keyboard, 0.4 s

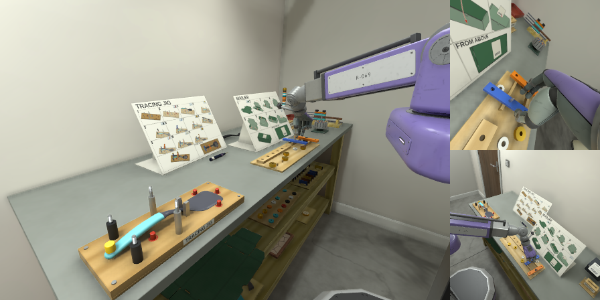R 380 287 1083, 0 100 0, 66 0 75, 34, tips 15 23 122, 24 72 123, 6 72 123, -9 31 78, -18 33 70. Base. Camera 358, 0 32 95, 100 1 0

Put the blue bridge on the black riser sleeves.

> f23 w1 x4 thumb 0 3 0 index 0 -3 0 middle 0 -3 0
